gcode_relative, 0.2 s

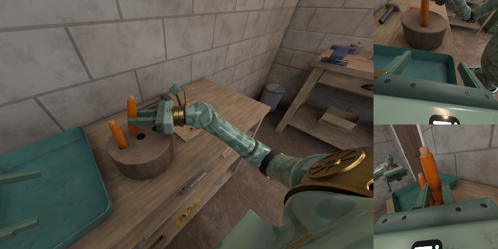R 535 -102 198, 54 84 -1, 84 -54 -1, 25. L 470 164 148, 1 -91 -42, -100 1 -3, 110. Base. Head -36 43. Camera 184 -48 464, 59 -43 -68, -58 -81 0

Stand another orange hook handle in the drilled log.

T1 G91 G1 X-0.8 Y-2.5 Z1.1 A-5.9 B3.6 C-0.2 S18.7
